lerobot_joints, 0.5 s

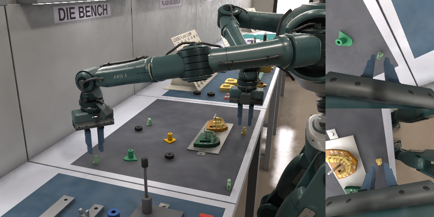R joints 98 2 -115 123 -97 65 -152, 238 22 912, 0 0 -100, -100 -4 0, 22. L joints 84 30 -103 30 102 -78 -44, 620 386 913, 0 0 -100, 69 72 0, 22. Torso joints 439. Base. Camera 100 1180 1355, 34 -88 -33, -93 -36 -1
{"right_j1.pos": 97.7, "right_j2.pos": 2.2, "right_j3.pos": -114.6, "right_j4.pos": 122.8, "right_j5.pos": -96.5, "right_j6.pos": 65.4, "right_j7.pos": -152.0, "right_grip.pos": 20, "left_j1.pos": 84.2, "left_j2.pos": 29.8, "left_j3.pos": -103.2, "left_j4.pos": 30.3, "left_j5.pos": 101.6, "left_j6.pos": -77.8, "left_j7.pos": -44.0, "left_grip.pos": 20, "t1.pos": 438.6, "forward.pos": 0.0, "left.pos": 0.0, "turn_left.pos": 0.0}

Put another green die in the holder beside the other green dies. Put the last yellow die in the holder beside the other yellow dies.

{"right_j1.pos": 95.8, "right_j2.pos": 1.5, "right_j3.pos": -116.7, "right_j4.pos": 121.5, "right_j5.pos": -99.1, "right_j6.pos": 64.3, "right_j7.pos": -151.6, "right_grip.pos": 20, "left_j1.pos": 82.1, "left_j2.pos": 28.5, "left_j3.pos": -102.6, "left_j4.pos": 27.5, "left_j5.pos": 101.4, "left_j6.pos": -76.6, "left_j7.pos": -45.2, "left_grip.pos": 20, "t1.pos": 438.6, "forward.pos": 0.0, "left.pos": -0.1, "turn_left.pos": 0.0}
